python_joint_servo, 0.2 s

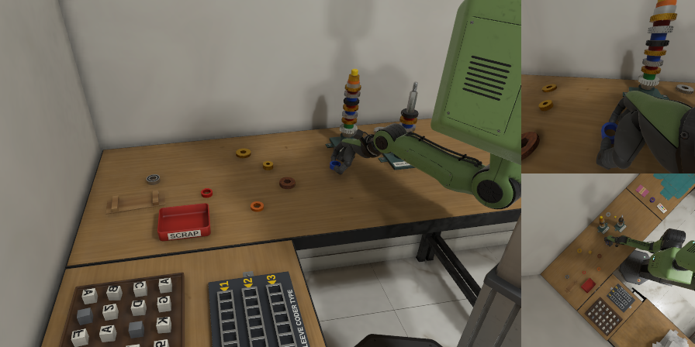R joints -7 0 101 -45 47, 498 -131 20, 33 45 -83, 81 -59 1, 16, tips 17 24 107, 17 67 108, 6 45 63, -10 43 56. Torso joints 740. Base. Camera -193 675 704, 66 -50 -56, -62 -79 -2
arm.servo_j([-0.126, -0.009, 1.769, -0.793, 0.825])
arm.gripper.move(0.016)
arm.move_thumb(0.017, 0.024, 0.107)
arm.move_index(0.017, 0.067, 0.108)
arm.move_middle(0.006, 0.045, 0.063)
arm.move_ring(-0.010, 0.043, 0.056)
torso.move(0.740)
base.move(0.000, 0.000, 0.000)

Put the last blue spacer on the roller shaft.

arm.servo_j([-0.196, 0.073, 1.902, -0.802, 0.869])
arm.gripper.move(0.001)
arm.move_thumb(0.017, 0.027, 0.105)
arm.move_index(0.018, 0.060, 0.106)
